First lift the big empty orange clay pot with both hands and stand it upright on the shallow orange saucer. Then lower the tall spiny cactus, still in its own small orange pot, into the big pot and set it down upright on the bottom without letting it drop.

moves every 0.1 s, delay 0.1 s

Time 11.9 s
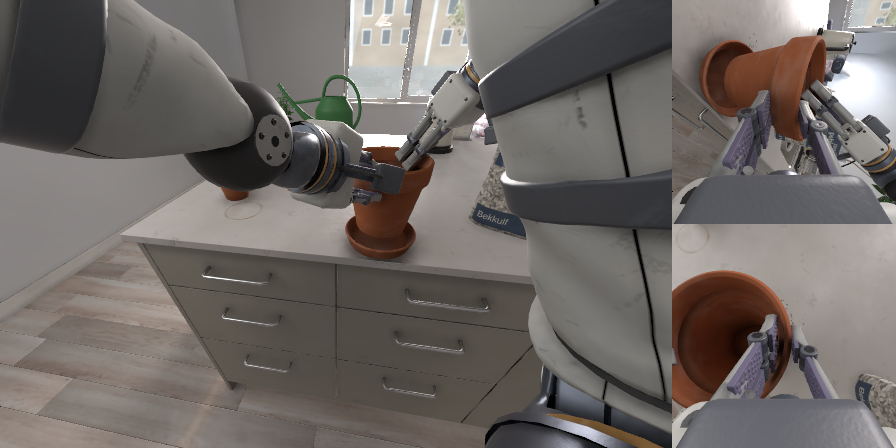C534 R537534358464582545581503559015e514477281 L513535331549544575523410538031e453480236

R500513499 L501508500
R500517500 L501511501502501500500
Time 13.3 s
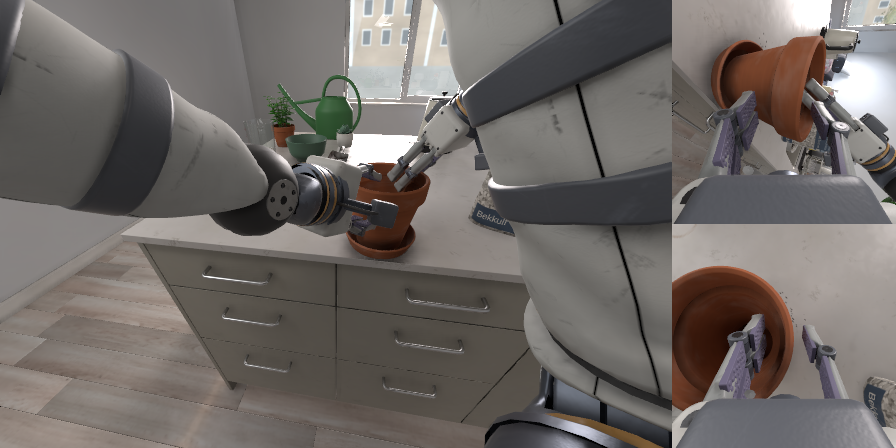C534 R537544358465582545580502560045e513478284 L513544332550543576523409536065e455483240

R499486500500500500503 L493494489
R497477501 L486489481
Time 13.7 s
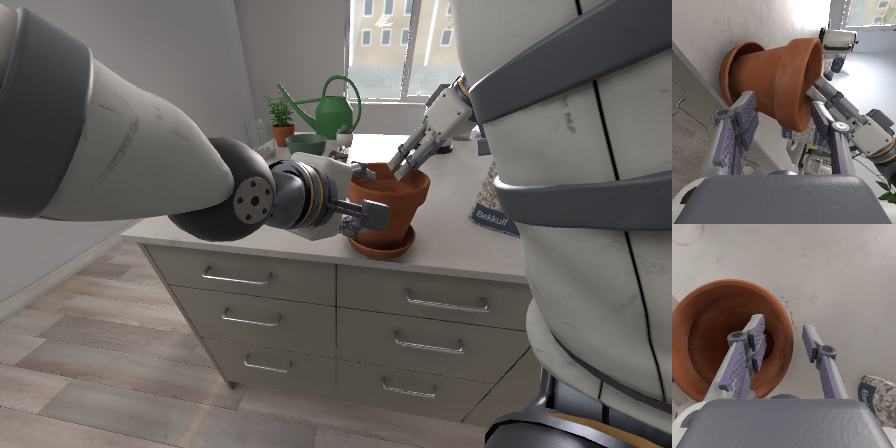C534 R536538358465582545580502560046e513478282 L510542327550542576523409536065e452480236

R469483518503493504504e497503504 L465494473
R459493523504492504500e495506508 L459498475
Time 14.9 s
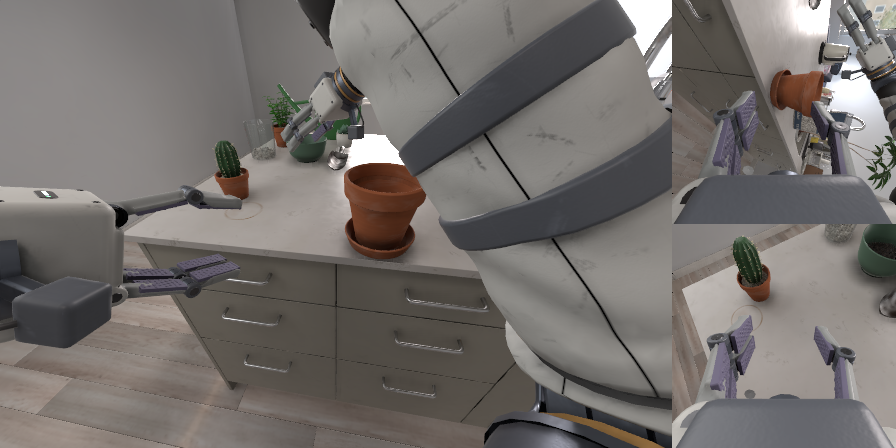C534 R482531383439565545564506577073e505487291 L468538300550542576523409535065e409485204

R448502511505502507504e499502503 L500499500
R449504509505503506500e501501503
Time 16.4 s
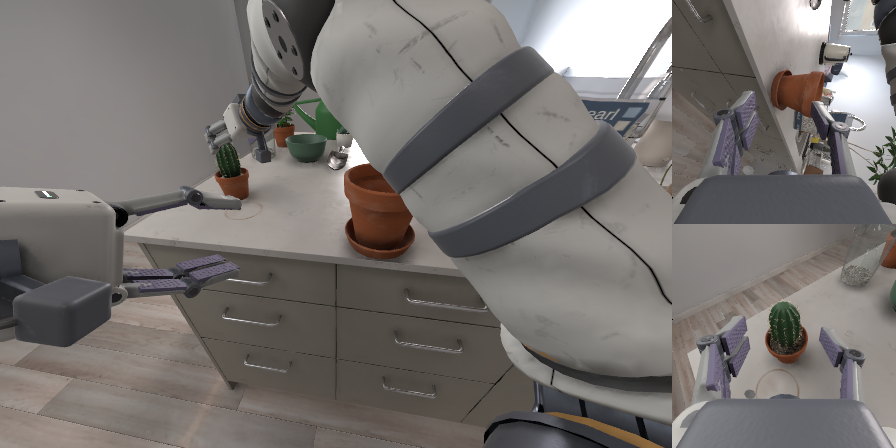C534 R438535390436547561571507570085e501493294 L467539300550542576523409536065e409485204

R501500501
hold
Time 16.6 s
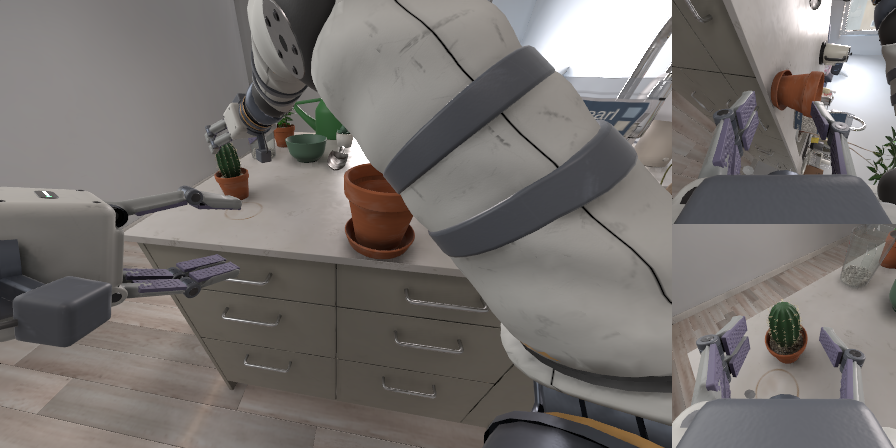C534 R438535390436547561571507570085e501493294 L467539300550542576523409536065e409485204

hold
hold
R496503503
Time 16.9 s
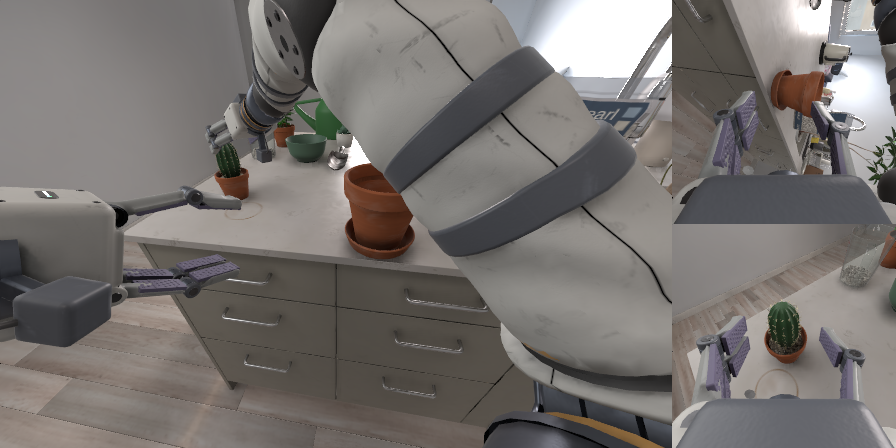C534 R438535390436547561571507570085e501493295 L467539300550542576523409536065e409485204

R491506508
R485511514
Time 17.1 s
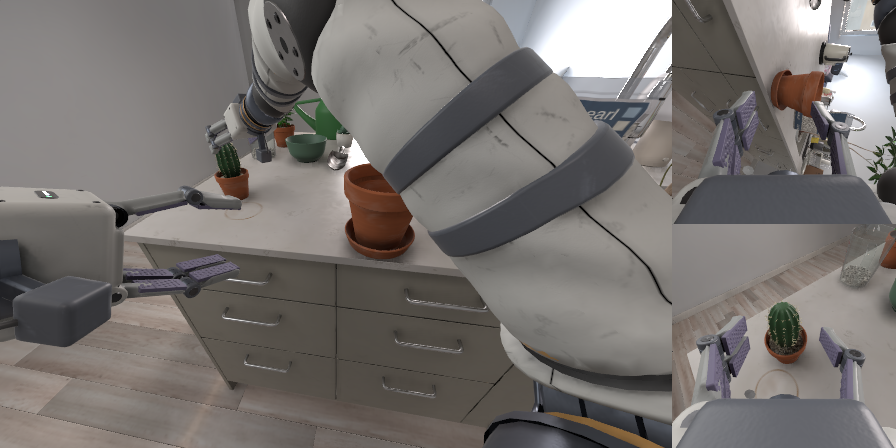C534 R438535390436547561571508570085e501494295 L467539300550542576523409536065e409485204

R480514519
R479515520
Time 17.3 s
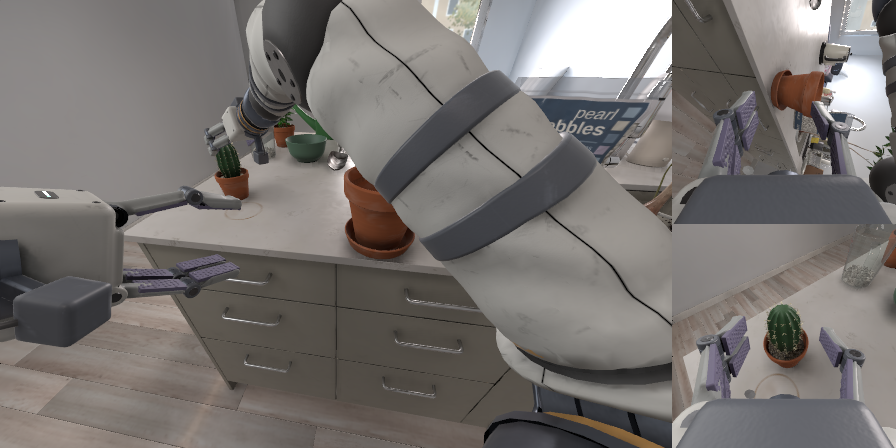C534 R435537393436547560571508570085e499498298 L467539300550542576523409536065e409485204

R481513517
R486509512
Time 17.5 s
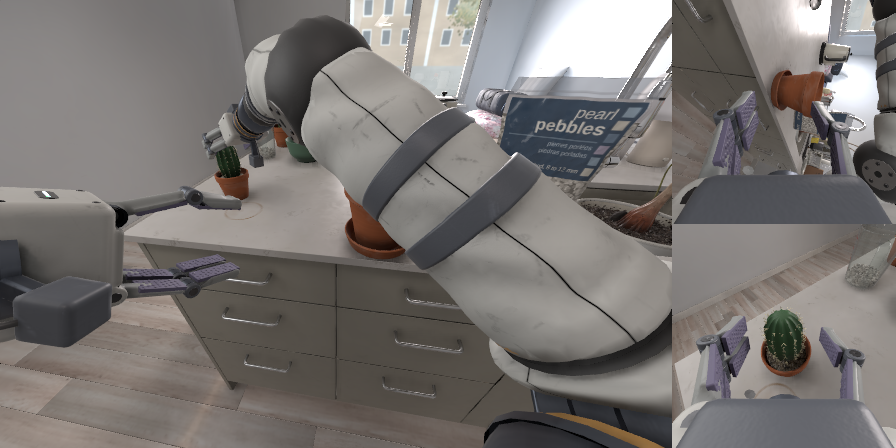C534 R430541397436548560571508570085e497506303 L467539300550542576523409536065e409485204

R491505507
hold
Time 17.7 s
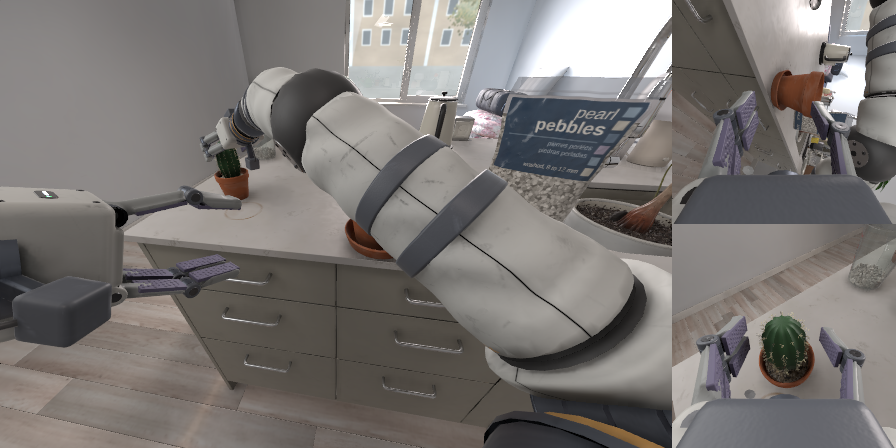C534 R427543400436548560571507570085e497512306 L467539300550542576523409536065e409485204

hold
hold
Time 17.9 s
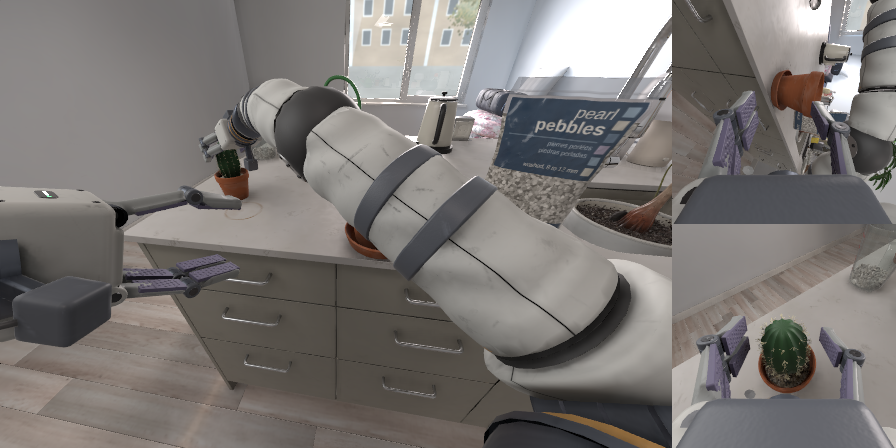C534 R426543401436547560571507570085e497514307 L467539300550542576523409536065e409485204

R500500500500500500460
R500500500500500500460
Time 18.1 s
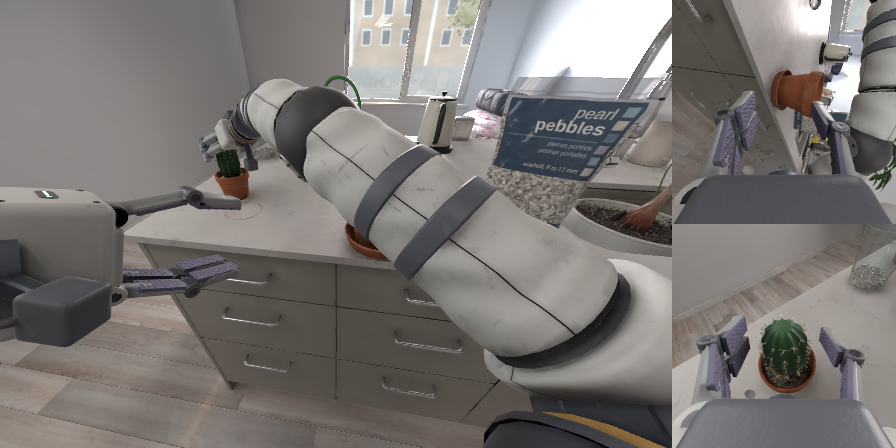C534 R426543401436547560571508570085e497514307 L467539300550542576523409536065e409485204

R500500500500500500460
hold
hold
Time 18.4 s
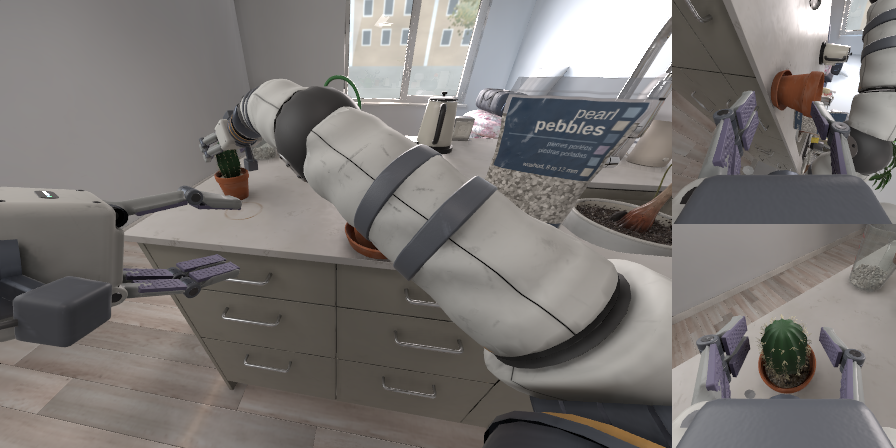C534 R426543401436547561571508570082e497514307 L467539300550542576523409536065e409485204

R500500500500500500461
hold
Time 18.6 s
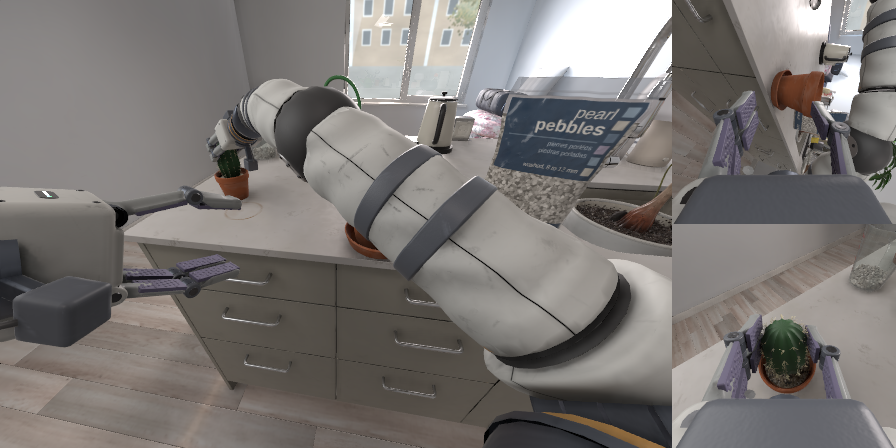C534 R426543401436547561571508570046e497514307 L467539300550542576523409536065e409485204

hold
hold
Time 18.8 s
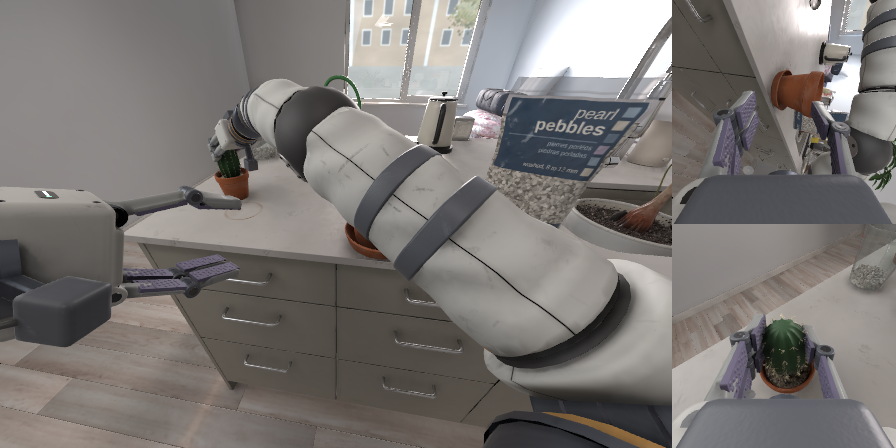C534 R426543401436547561571508570040e497514307 L467539300550542576523409536065e409485204

hold
hold
R500500500500500500493
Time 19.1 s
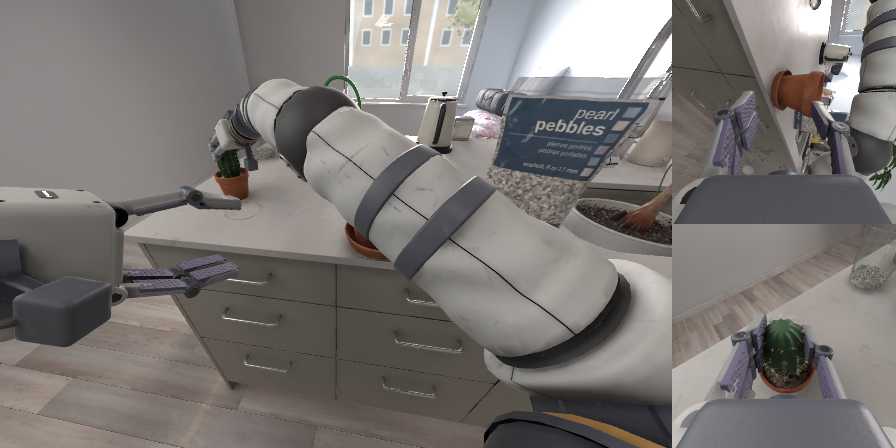C534 R426543401436547561571508570040e497514307 L467539300550542576523409536065e409485204

R500500500500500500504
hold
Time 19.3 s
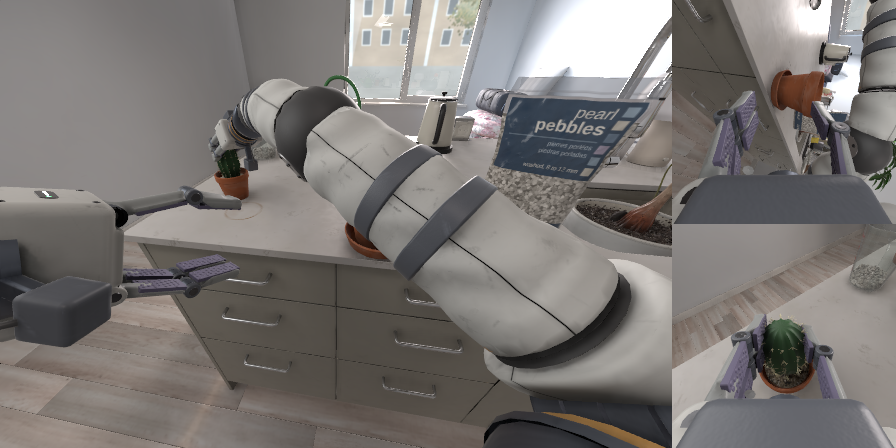C534 R426543401436547560571508570040e497514307 L467539300550542576523409536065e409485204

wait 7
R499501500
hold
hold
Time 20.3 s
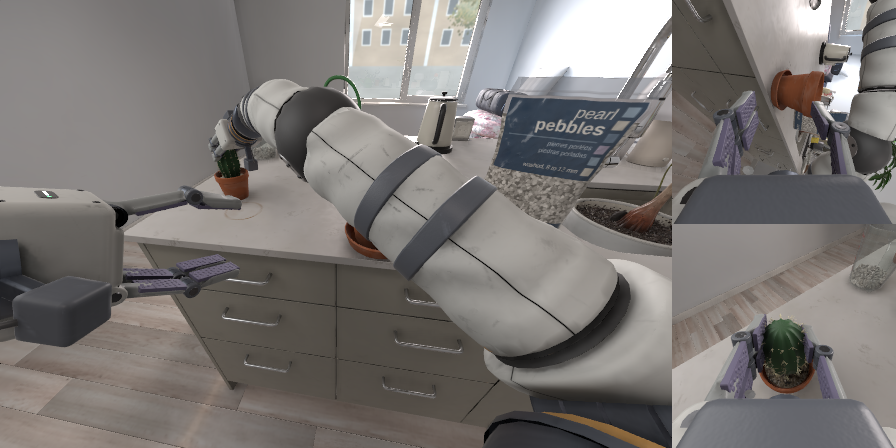C534 R426543401436547561571508570040e497514308 L467539300550542576523409536065e409485204

R500498499
R501495498
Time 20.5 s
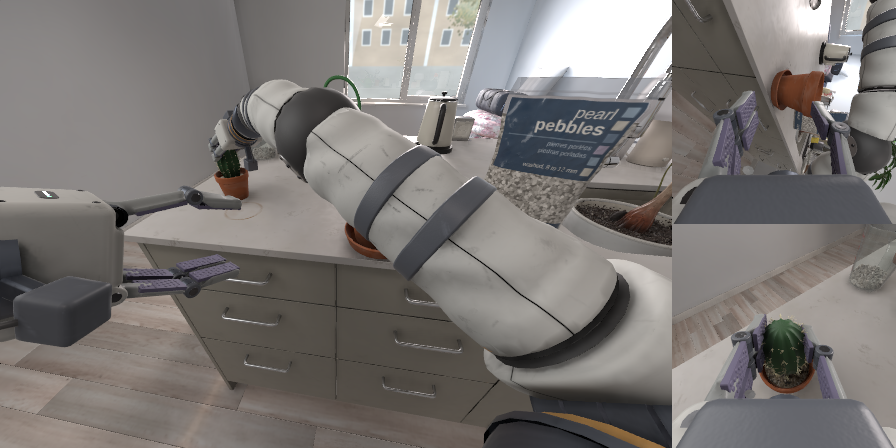C534 R426543401436547561571508570040e497514308 L467539300550542576523409536065e409485204

R504488497
R510480495500499500500
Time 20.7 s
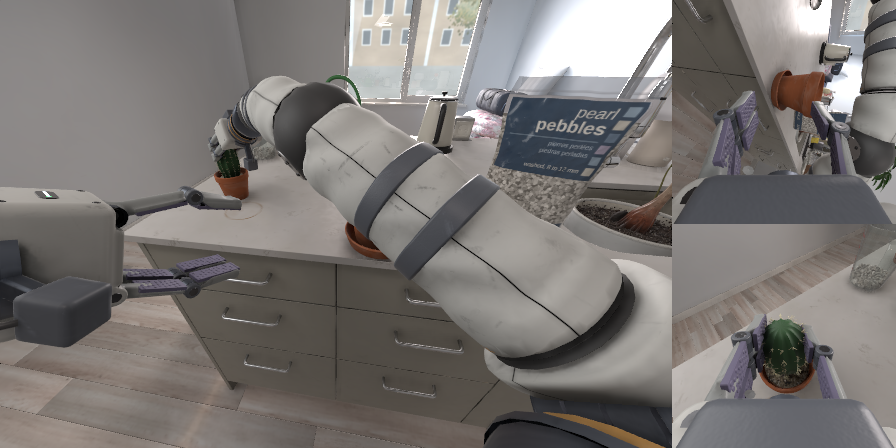C534 R427543400436547560571508570040e497513307 L467539300550542576523409536065e409485203

R517476491500498500500
R524476488500497500500
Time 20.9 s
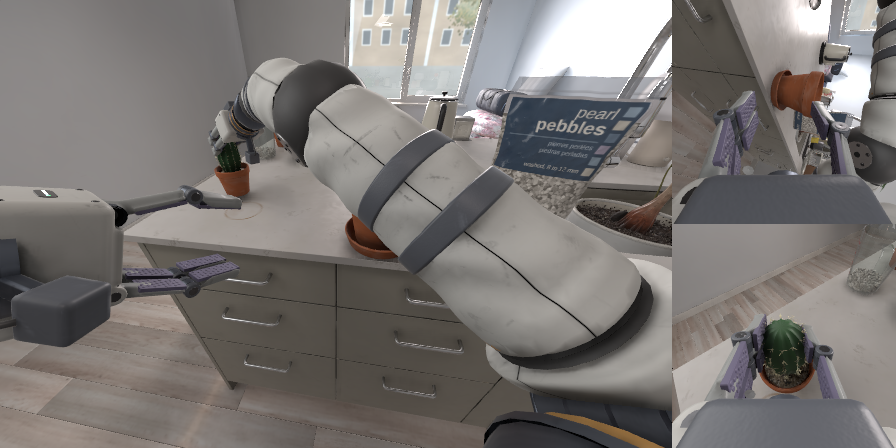C534 R429538399435547560571508570040e497510305 L467539300550542576523409536065e409485203

R531475484500497500500e516459480
R536475480500496500500e520458479
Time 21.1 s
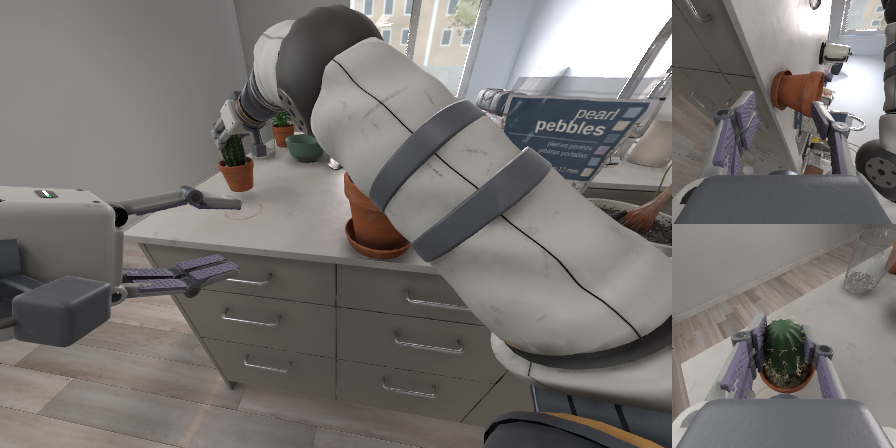C534 R435533396434547559569508572040e500502302 L467539300550542576523409536065e409485203

R538477477500495500500e524462480 Le501499500
R539474478500495500500e527465480
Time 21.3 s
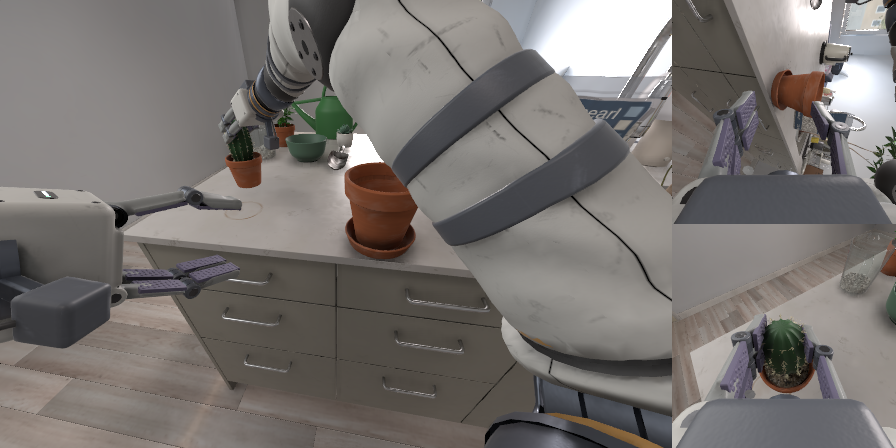C534 R442528392432546557567507574040e504493298 L467538300550542576523409536065e409485204

R541480478499495499500e527471482 L500502500500500500500
R541475478500495500500e528473481
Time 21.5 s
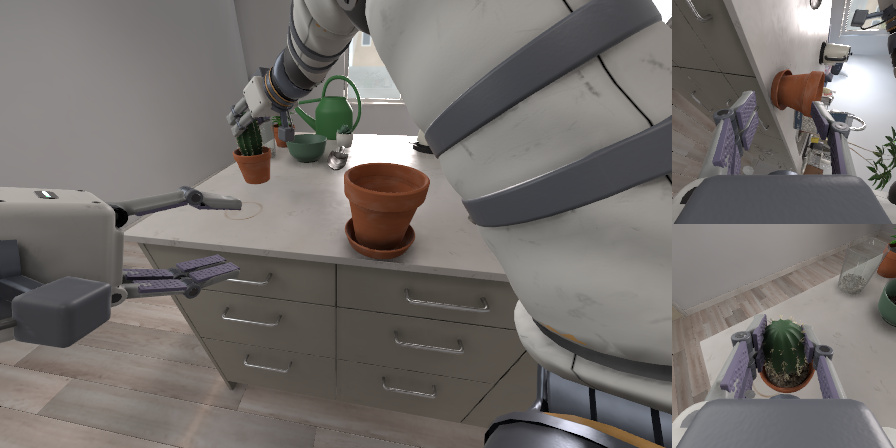C534 R449524388431547555565508576040e510486294 L467539300550542575523409536065e409485204

R541476478500495500500e527477481
R541477478500495500500e528480482
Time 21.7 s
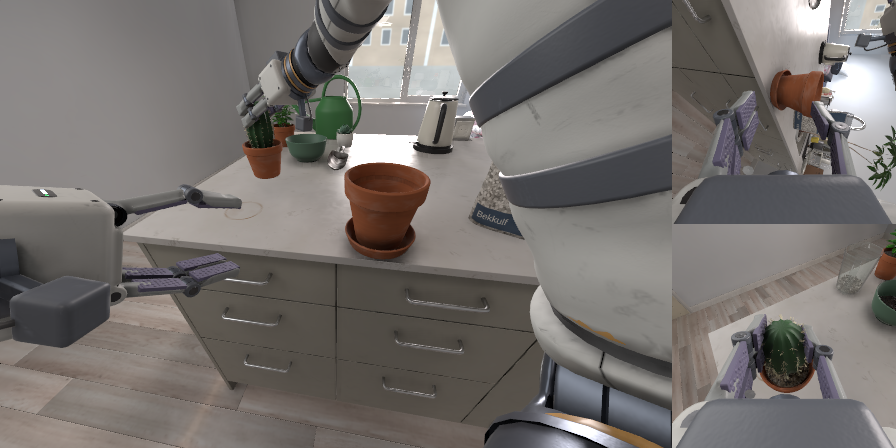C534 R460518382428547551561508579040e516479289 L468538300550542576523409535065e409485203

R540476479500495500500e514486480
R540478479499495500500e494495479
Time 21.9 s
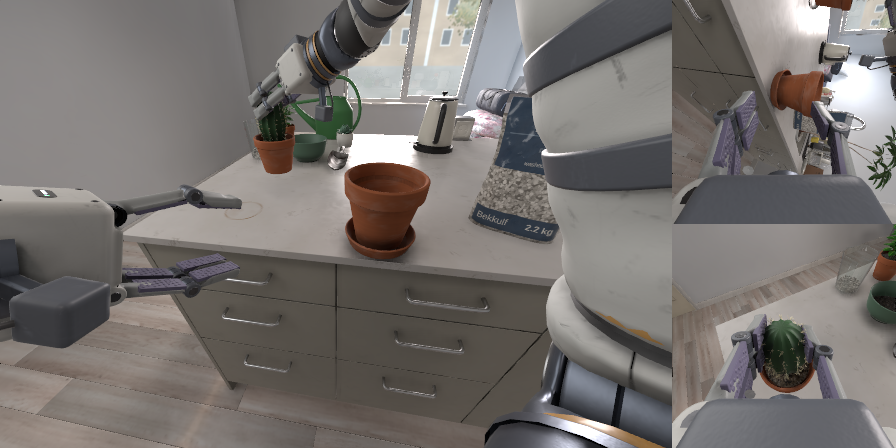C534 R468513378426547549558508581040e522475285 L468538300550542576523409535065e409485203

R539477479500495500500e485500482
R539477478501495500500e487501486
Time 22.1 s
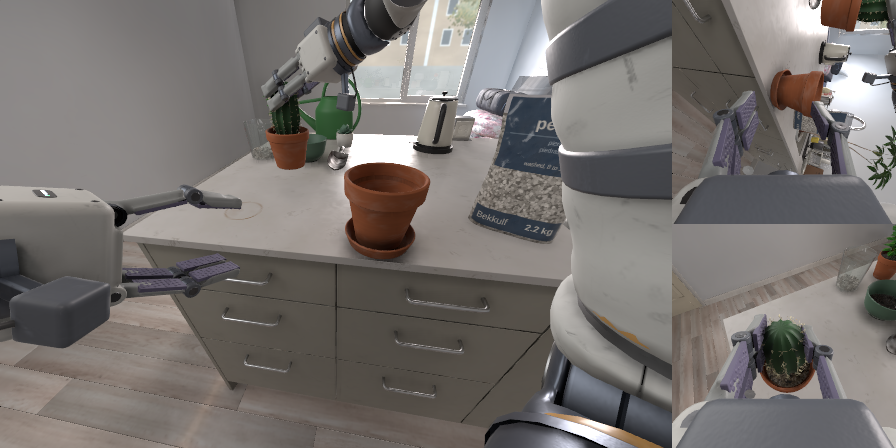C534 R477509373424547545555509583040e522473281 L468538300550542576523409535065e409485203

R541480478501495500500e493500490
R542486477500495499500e498499495 L500500499
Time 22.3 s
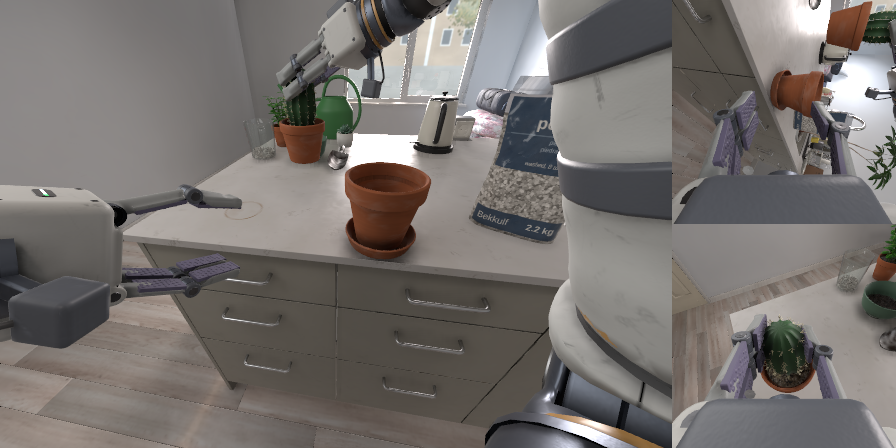C534 R483505369423547544553508584040e519473277 L468538300550542576523409535065e409485203

R542491477500495500500e501499498
R543494477501495500500e504498501
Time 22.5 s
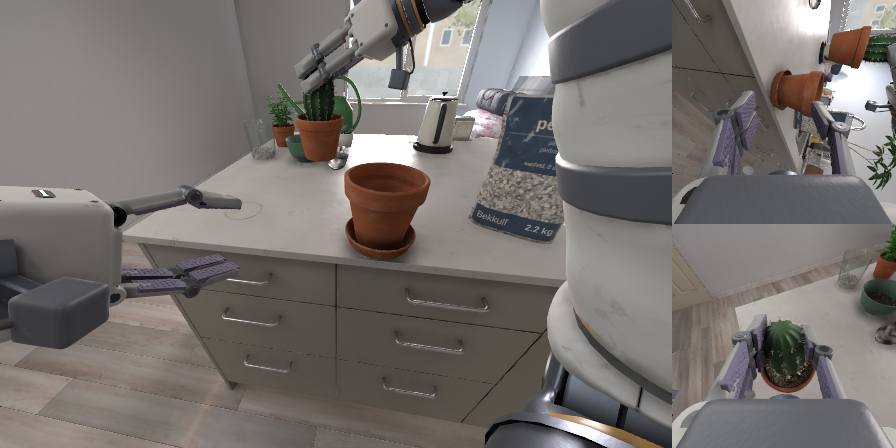C534 R494501363421547540549508587040e518473276 L468538300550542576523409535065e409485203

R545498477501495500500e507498504
R545498476500495500500e511497505
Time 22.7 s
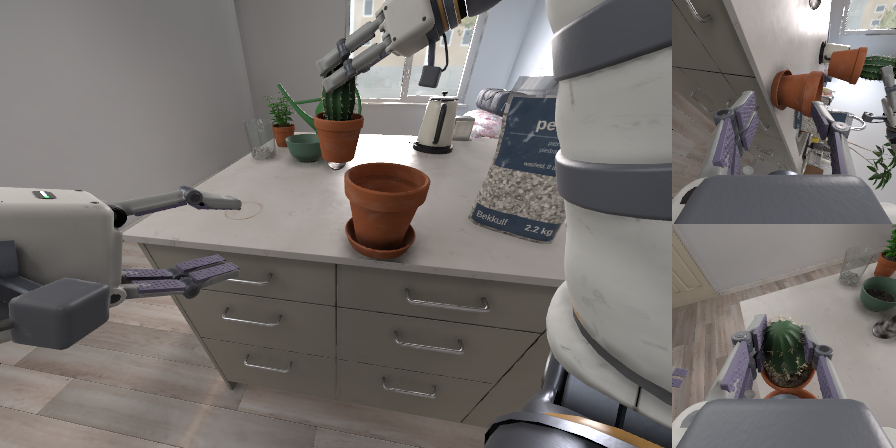C534 R504501358420546538546508588040e519473276 L467538300550542576523409535065e409485203

R540501478499495500500e511498507
R534500482500496500500e511499507
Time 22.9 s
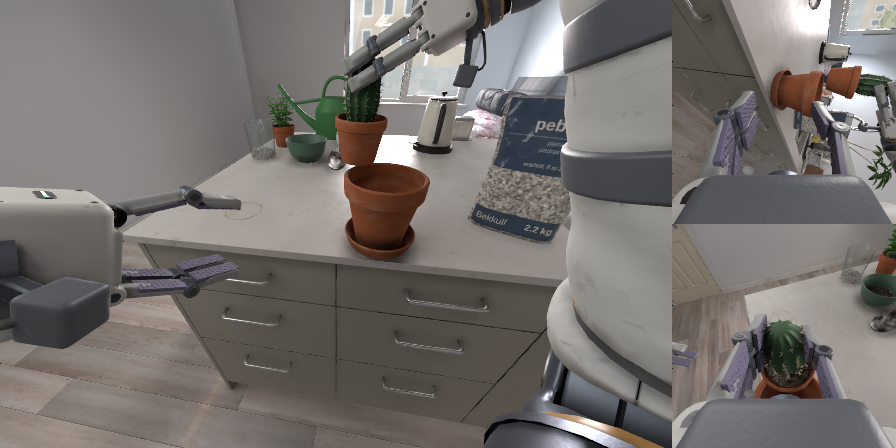C534 R513501353419547535543508590040e521472277 L467539300550542576523409535065e409485203

R524500487500497500500e509499505
R515500491500498500500e506500504
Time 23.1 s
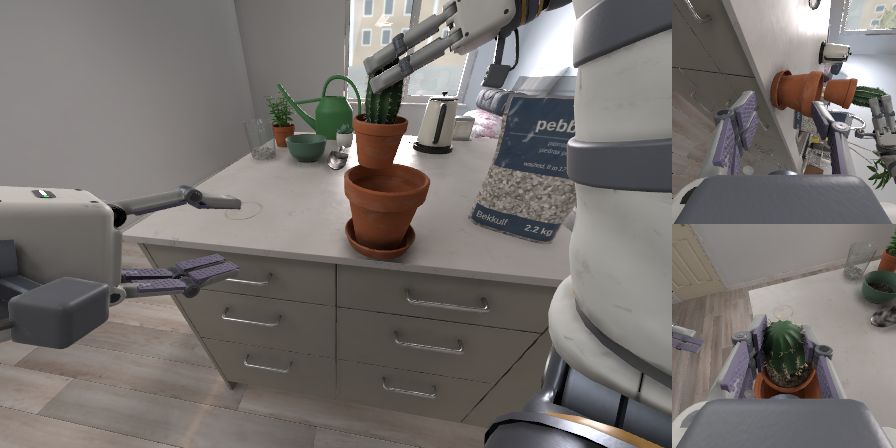C534 R520501350418546533541508591040e524472278 L467538300550542576523409535065e409485203

R508499495
hold
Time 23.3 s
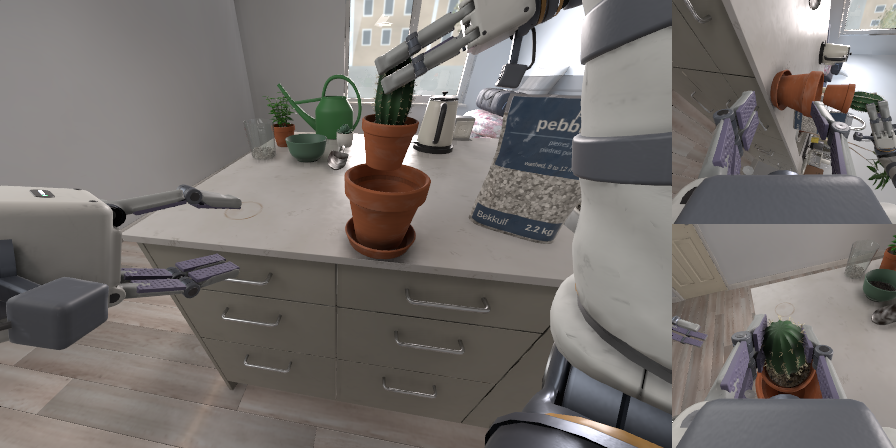C534 R523501348417546532540508591040e525471278 L468538300550542576523409535065e409485203

hold
hold
R500503500
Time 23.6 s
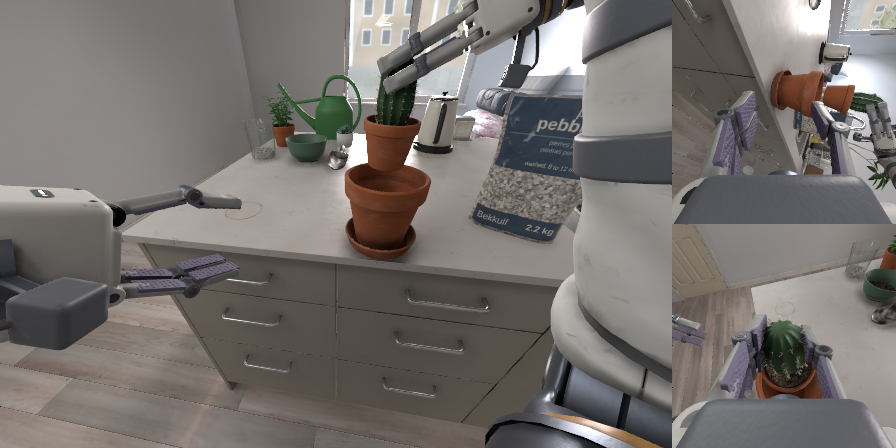C534 R523501348417547532540508591040e526471279 L468538299550542576523409535065e409485203

R501509499
R502517499
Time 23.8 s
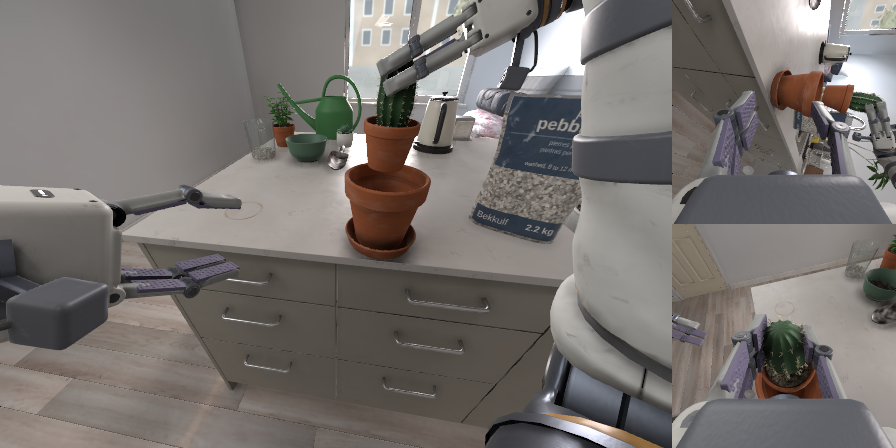C534 R523502348417546532540508591040e526471279 L468538300550542576523409535065e409485203

R502524499499500499500
R501530499e496504510
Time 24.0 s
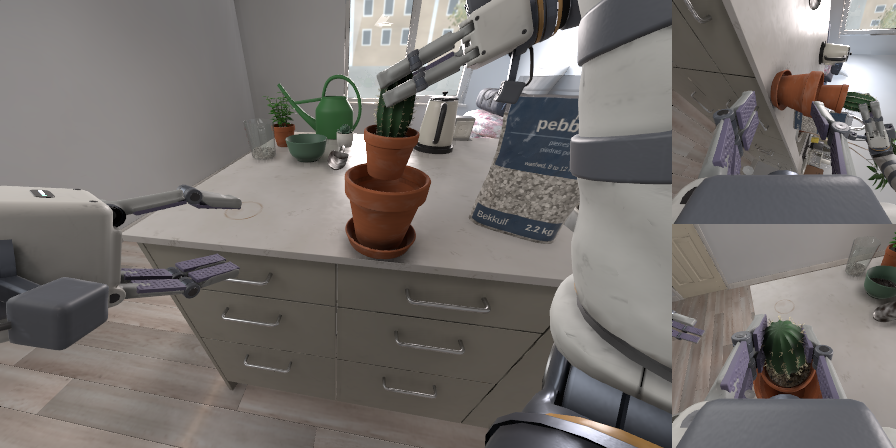C534 R523506348417546532540508591040e526472279 L468538300550542576523409535065e409485203

R500533499498499499500e496505513
R500534501e498505514
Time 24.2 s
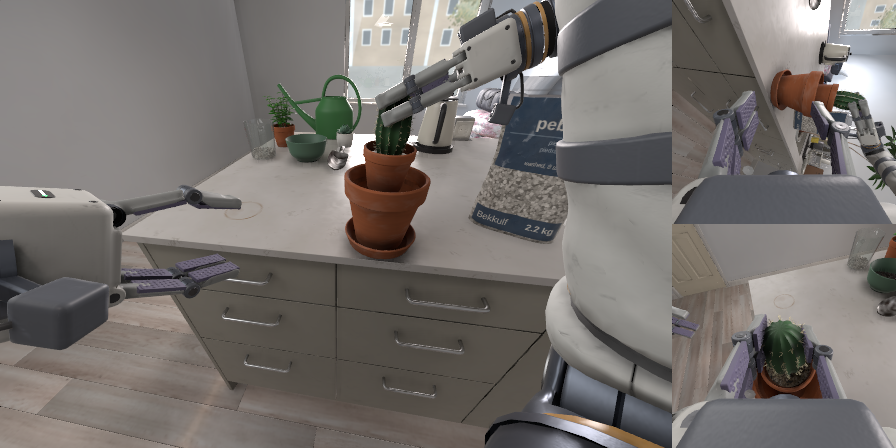C534 R523513348418547532540508591040e525473281 L468538300550542576523409535065e409485203

R500535501498500499500e498507515
R500534501498500499500
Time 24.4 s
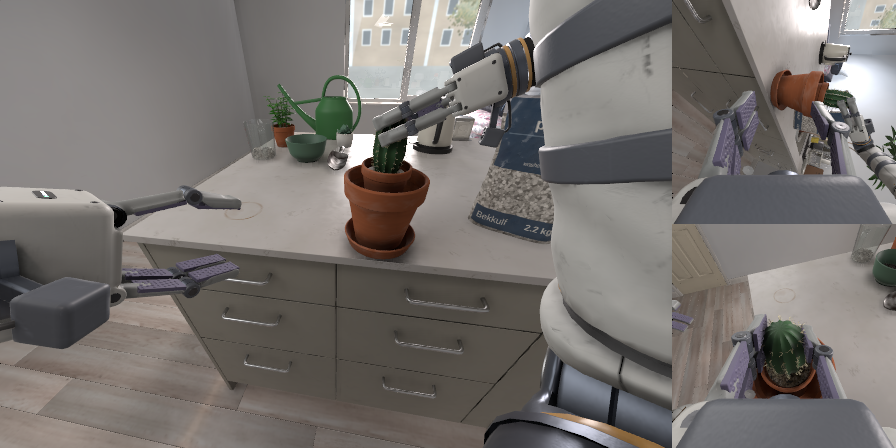C534 R523521348418547531540509591040e524474284 L467539300550542576523409535065e409485203

R500533501498500499500
R500528501
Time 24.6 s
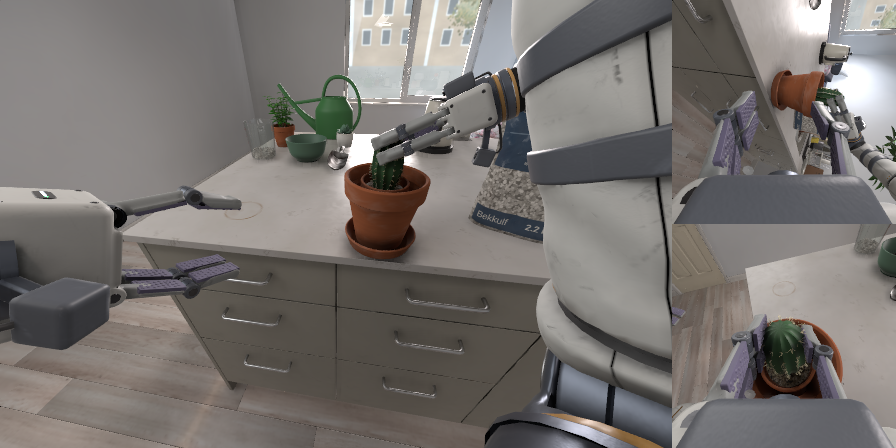C534 R523528348418548531540510591040e524475287 L468538300550542576523409535065e409485203

R500523500499500499500
R501516500e498506510
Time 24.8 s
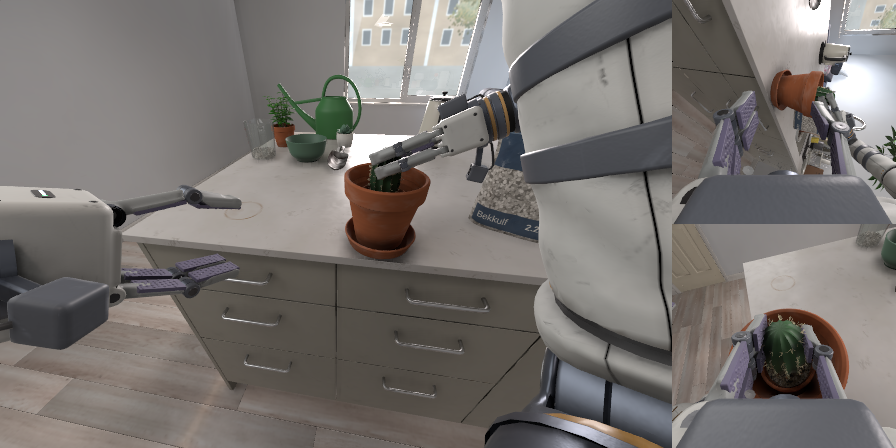C534 R523534349418548531540510591040e525476290 L468538300550542576523409535065e409485203

R500511500e498505508
R500507500
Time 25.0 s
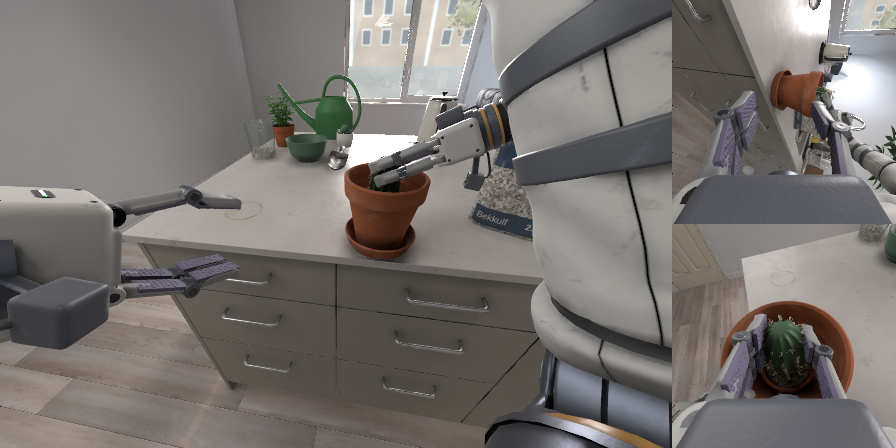C534 R523538349418549530540510591040e524477292 L468538300550542576523409535065e409485203

R500503499
hold
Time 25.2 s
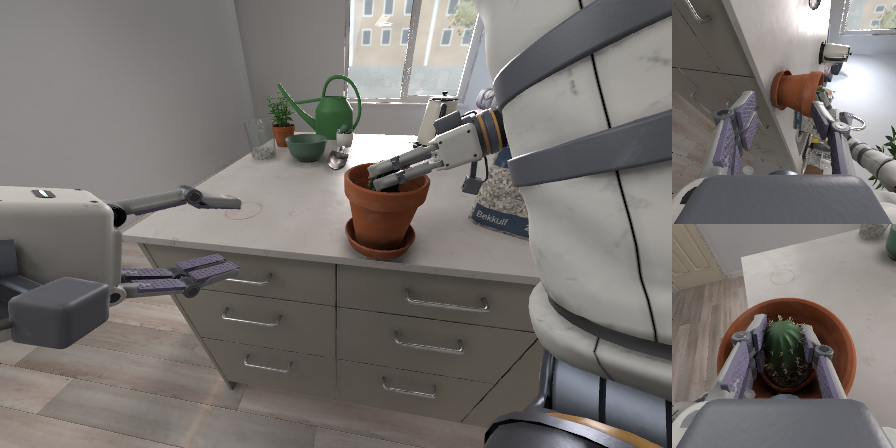C534 R523539349418549530540510591040e524478293 L467538300550542576523409535065e409485203

hold
hold
hold
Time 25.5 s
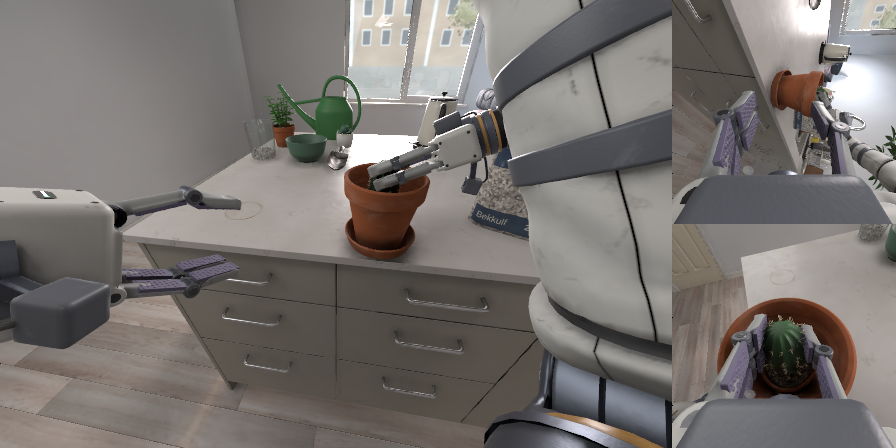C534 R523539349418549530540510591040e524478294 L467539300550542576523409535065e409485203

R500502500499500500528
hold
R500502499
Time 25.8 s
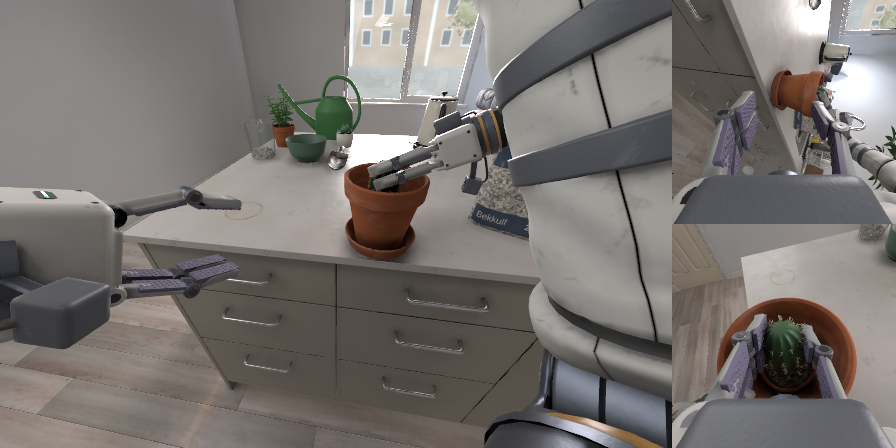C534 R523539349418549530540510591040e524478294 L467539300550542576523409535065e409485204

hold
hold
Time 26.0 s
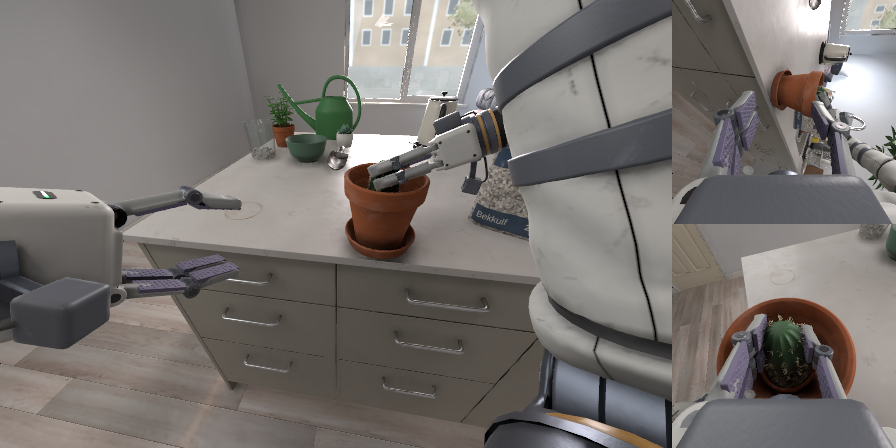C534 R523539349418549530540511591040e524478294 L467539300550542576523409535065e409485203

hold
hold
